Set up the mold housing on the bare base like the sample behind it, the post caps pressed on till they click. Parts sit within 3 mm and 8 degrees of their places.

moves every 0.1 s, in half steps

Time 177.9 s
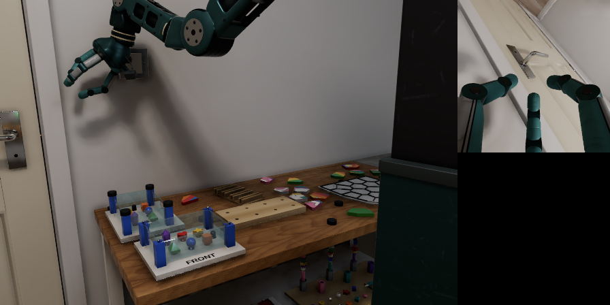C512 R406505471423558475457423454034t500464656i527516656m492505653e493482441

Rt500489501i507504502
Rt500489500i508504501
Rt500489500i508504501
Rt500489500i508504501
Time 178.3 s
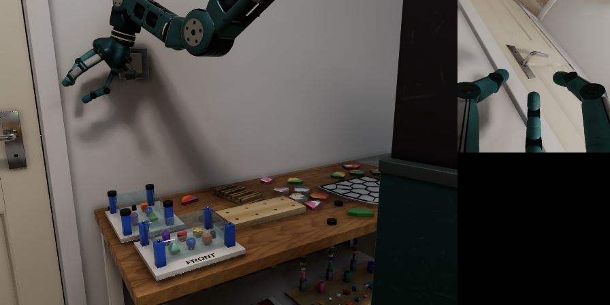C512 R406505471423558475457423454047t500452657i535520657m493504653e493482441

Rt500489500i508504501
R500506500t500489499i508504500
R500516500t500489499i508504500e499514502
R500528500t500489498i508504500e499528502
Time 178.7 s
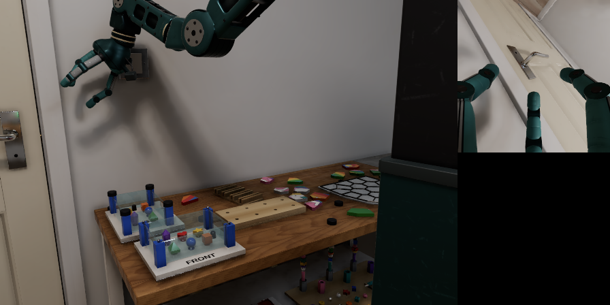C512 R406506471423558475457423454064t500437656i544525658m493504653e493483441

R500538500t500491499i508504500e499538502
R499546502t500493499i508504499e500542500
R500552500t500495499i508504499e500544500
R500548500t500495499i508504499e500544500
